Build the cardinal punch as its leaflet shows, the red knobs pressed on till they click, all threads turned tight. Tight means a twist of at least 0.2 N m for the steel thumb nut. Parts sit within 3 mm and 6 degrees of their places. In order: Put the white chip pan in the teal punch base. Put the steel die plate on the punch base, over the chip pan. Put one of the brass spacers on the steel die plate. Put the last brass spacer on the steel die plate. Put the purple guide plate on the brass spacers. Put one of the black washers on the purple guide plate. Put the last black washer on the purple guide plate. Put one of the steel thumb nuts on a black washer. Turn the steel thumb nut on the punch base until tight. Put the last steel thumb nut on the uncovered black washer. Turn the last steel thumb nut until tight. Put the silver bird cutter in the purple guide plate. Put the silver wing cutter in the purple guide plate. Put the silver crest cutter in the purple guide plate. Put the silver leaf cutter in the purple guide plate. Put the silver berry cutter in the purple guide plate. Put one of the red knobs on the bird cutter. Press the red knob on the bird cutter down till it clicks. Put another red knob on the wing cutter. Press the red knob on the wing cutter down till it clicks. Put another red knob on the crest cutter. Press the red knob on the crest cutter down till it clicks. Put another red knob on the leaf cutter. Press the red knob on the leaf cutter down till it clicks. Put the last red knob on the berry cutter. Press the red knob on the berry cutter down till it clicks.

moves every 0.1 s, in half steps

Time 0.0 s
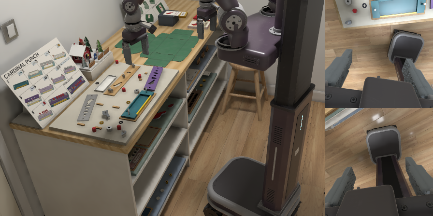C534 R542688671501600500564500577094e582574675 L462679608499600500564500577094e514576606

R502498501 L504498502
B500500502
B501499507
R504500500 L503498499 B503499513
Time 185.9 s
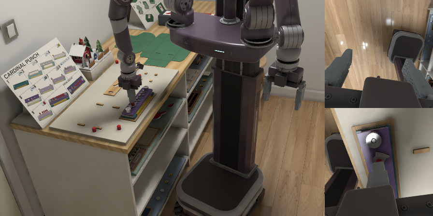C534 R450743624500600500408500540000e453616626 L585679509500600499421500561094e585577561

R499518502
R499522502
R499522502
hold
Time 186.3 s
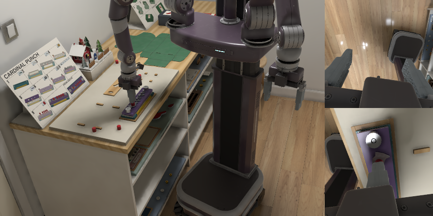C534 R450744624500600500408500540000e452616626 L585679509500600499421500561094e585577561

hold
R499516502
R500506500
R497486497498502499500
R493468486498506499514
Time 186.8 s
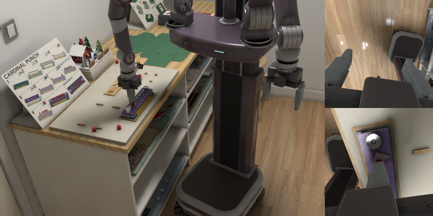C534 R450742623500600500409500541000e453615626 L584679509500600499421500561094e585577561

R479470453500518500500
R465486421500530500516e525502469 Le500498500
R457498400500536500500e523520462 Le501498498
R455504394498536499509
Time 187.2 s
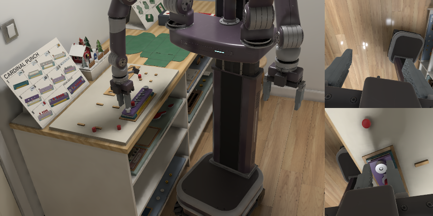C534 R442739606500600501420500559038e457614620 L585679509500600499421500561094e585577561

R457518404498534499500
R465534423498528499500
R478540455499518502500
R492538483
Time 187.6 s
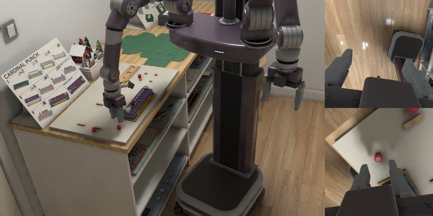C534 R436747592500600501431500573037e457624613 L584679508500600499421500561094e585577561

R499524497497502501500
hold
hold
hold
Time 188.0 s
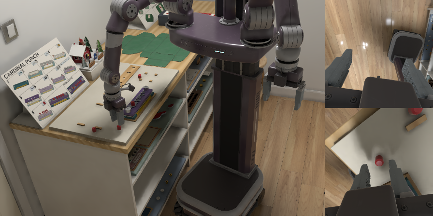C534 R436749591500600500431500573037e456627612 L584679509500600499421500561094e585577561

R501518503500500500493
R499534502
R499536502
R499528502
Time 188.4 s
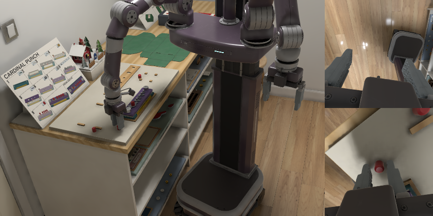C534 R435755591500600500431500573030e455633612 L584679509500600499421500561094e585577561

R501516503
hold
hold
R501500503500500500470
hold
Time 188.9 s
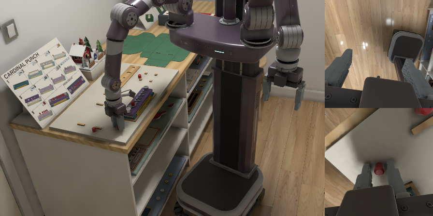C534 R435756592500600500431500573025e455635611 L584679509500600499421500561094e585577561

hold
hold
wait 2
R501472503
R502446505
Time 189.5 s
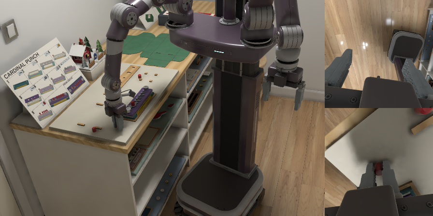C534 R435755592500600500431500573017e455633612 L584679509500600499421500561094e585577561

R508422521500494500500
R520414544500488500500
R534436576500480500500
R546470604501472498500
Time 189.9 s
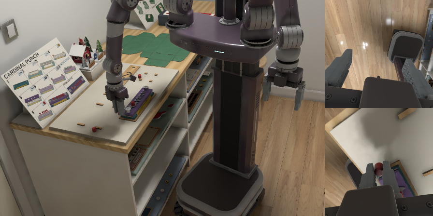C534 R439739600500600499426500567017e457616617 L584679509500600499421500561094e585577561

R551492615501468498500
R551498617503468499500
R549500612502470501500
R546502602500474500500
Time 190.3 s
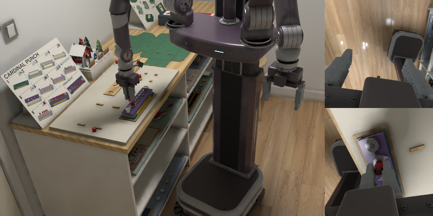C534 R450738624500600500412500548017e456611628 L584679509500600499421500561094e585577561

R533512572501482498500
R519520541503488499500
R508516517
hold
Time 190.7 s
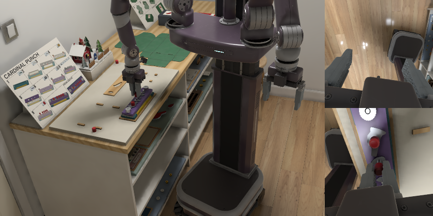C534 R454741634500600500408500540017e454614634 L584679509500600499421500561094e585577561

hold
hold
hold
hold
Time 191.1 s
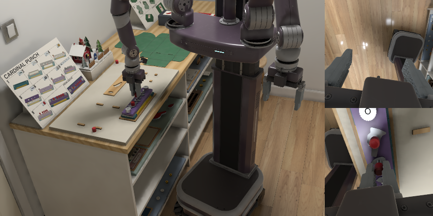C534 R454741634500600500408500540017e454614634 L584679509500600499421500561094e585577561

hold
R498500504
hold
hold
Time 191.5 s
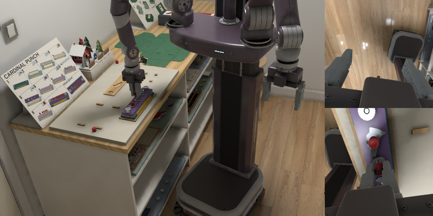C534 R454742634500600500408500540017e453614634 L584679509500600499421500561094e585577561

R502498501
hold
R502502501
R502508501
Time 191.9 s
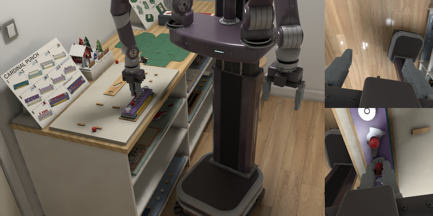C534 R454742634500600500408500540017e453614634 L584679509500600499421500561094e585577561

R502512501
R502512501
R501510503
R501504503
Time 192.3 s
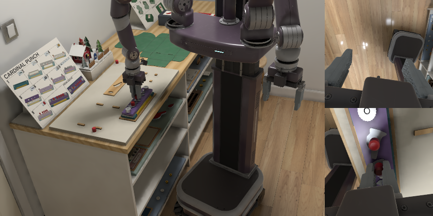C534 R454744634500600501408500540017e453617633 L584679509500600499421500561094e585577561

hold
hold
R502506501
R502514501498500499510
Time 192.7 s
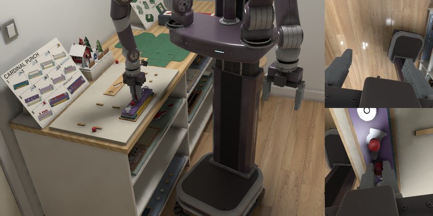C534 R455746634500600500408500540017e453618633 L584679509500600499421500561094e585577561

Re490512498
R501502503499500502500 Le500500500
R501500503
R501496503
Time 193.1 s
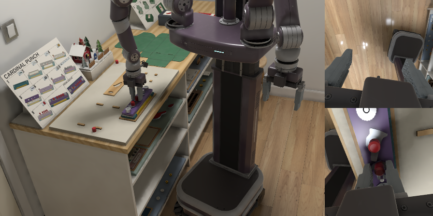C534 R455747634500600500408500540027e452619633 L584679509500600499421500561094e585577561

R499480502
R499470502
R502478501
R502492501
